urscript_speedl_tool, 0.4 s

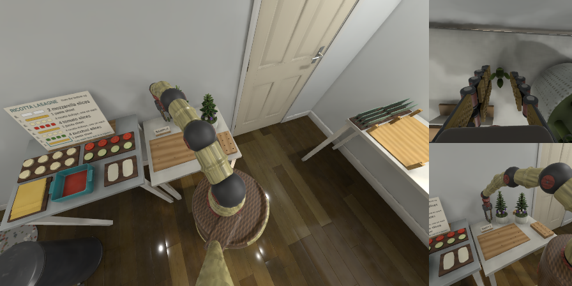R -380 910 781, 0 100 0, 90 0 43, 32. Base. Camera 959, 0 86 51, 100 0 0

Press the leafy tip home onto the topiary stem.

speedl(in_tool([-0.001, 0.000, -0.053, 0.00, 0.00, 0.00]), a=5)
rq_move(204)
set_base([0.000, 0.000, 0.000])
